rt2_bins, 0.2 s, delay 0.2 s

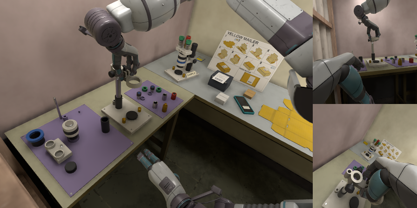R 728 -189 228, -1 -1 -100, -22 -98 1, 23, tips 21 35 153, 33 79 154, 9 79 155. L 459 18 30, 32 -60 -73, -89 9 -46, 119, tips 21 14 152, 30 -130 154, 6 -130 154. Base. Camera 402 366 636, 22 -72 -65, -91 -39 13

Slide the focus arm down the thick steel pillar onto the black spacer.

0 128 128 123 129 127 133 237 128 128 128 128 128 128 128 128 128 128 128 128 128 128 128 0 128 128 128 128 128 128 128 128 128 128 128 128
